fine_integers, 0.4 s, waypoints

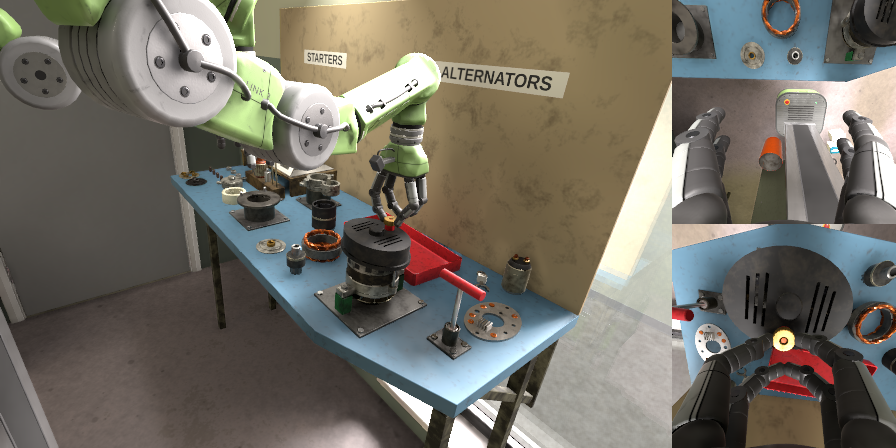R 584 -47 187, 0 0 -100, -19 98 0, 19, tips 19 -17 146, 18 18 146, -18 5 142, -18 -5 142. L 355 159 299, 0 0 -100, 0 -100 0, 126, tips 18 74 147, 18 -74 147, -18 -74 147, -18 74 147. Base. Camera 68 -541 500, 54 72 -43, 81 -58 4
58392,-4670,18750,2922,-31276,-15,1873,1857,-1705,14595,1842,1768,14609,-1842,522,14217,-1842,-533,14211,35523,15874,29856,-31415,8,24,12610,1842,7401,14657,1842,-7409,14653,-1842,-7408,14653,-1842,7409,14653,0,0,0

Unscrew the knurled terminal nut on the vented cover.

57332,-3442,18795,16598,-26738,26,365,1856,160,13793,1842,-927,13412,-1842,-827,13514,-1842,818,13507,35510,15891,29869,-31414,8,33,12610,1842,7401,14657,1842,-7409,14653,-1842,-7408,14653,-1842,7409,14653,-1,7,0
